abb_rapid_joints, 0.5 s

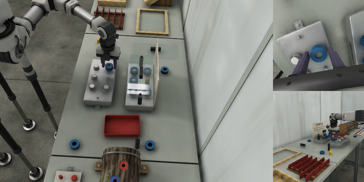R joints -100 93 92 121 88 87 -121, 562 263 68, 0 0 -100, 99 17 0, 50. Torso joints 629. Base. Camera 956 -529 968, -18 60 -78, 94 33 4
MoveAbsJ [-99.6,93.4,91.6,121.0,87.9,87.1,-120.9], vmax, fine, tool0;
g_MoveTo 49.8;
Set_torso [628.6];
Set_base [0.0,0.0,0.0];

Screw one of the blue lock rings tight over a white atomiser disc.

MoveAbsJ [-99.6,93.4,91.6,121.0,87.9,87.1,-116.8], vmax, fine, tool0;
g_MoveTo 33.3;
Set_base [0.1,0.2,0.0];
